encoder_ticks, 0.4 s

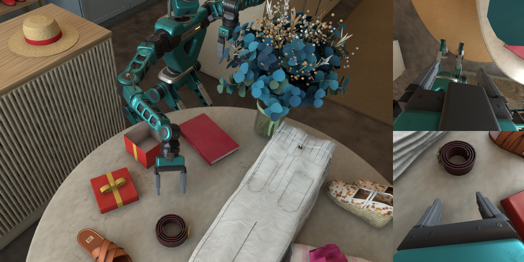R joints 96 72 -102 60 -117 54 39, 537 -699 814, 43 -53 -73, -67 -73 13, 81. L joints 123 4 -83 84 -58 101 -94, 342 -59 1003, 0 0 -100, 0 -100 0, 94. Torso joints 11. Camera 964 -1194 1800, -39 58 -72, 81 59 4
3143,2864,887,2728,720,2661,2489,81,3445,2090,1104,3009,1391,3195,979,94,11

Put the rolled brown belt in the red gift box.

3151,2834,867,2667,691,2608,2141,75,3444,2090,1104,3009,1391,3195,979,94,11
